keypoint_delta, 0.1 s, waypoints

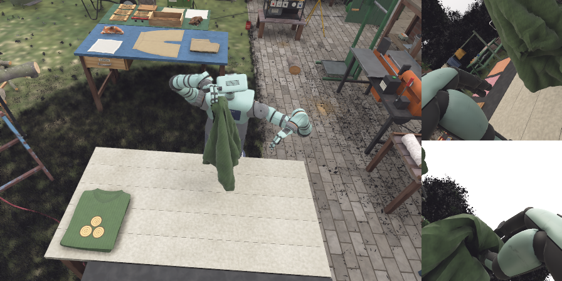R 49 738 929, 17 40 -90, 8 -92 -39, 3, tips 16 37 101, 18 53 106, 2 52 106. L 399 1057 976, -32 92 -23, 61 38 69, 81, tips 13 10 103, 18 -89 104, 3 -90 105. Base. Camera 1372, 3 73 68, 100 -4 0

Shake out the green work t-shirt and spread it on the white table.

R503498499501497500500505503t503530480i499470484m502484492 L510508496493501494488493503 B500500500
